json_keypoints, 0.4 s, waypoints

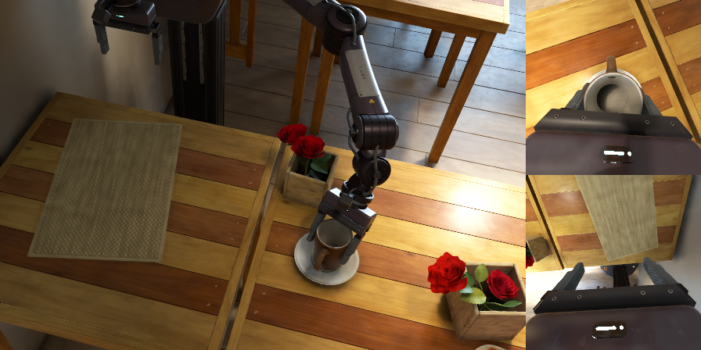R 442 40 1137, 0 0 -100, 0 -100 0, 110. L 634 542 868, 47 -23 -85, -43 -90 0, 79. Camera 1345 498 1892, -65 -11 -76, -23 97 6
{"right": {"points": [442.6, 40.2, 1257.0, 442.3, 104.8, 1136.9, 442.4, -25.2, 1137.2]}, "left": {"points": [577.5, 569.8, 970.4, 612.2, 497.9, 868.1, 655.2, 587.1, 867.9]}}

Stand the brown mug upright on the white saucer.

{"right": {"points": [442.2, 39.6, 1257.1, 442.1, 104.4, 1137.0, 442.1, -25.6, 1137.2]}, "left": {"points": [574.3, 569.7, 962.0, 613.3, 506.4, 859.7, 647.9, 578.2, 859.5]}}
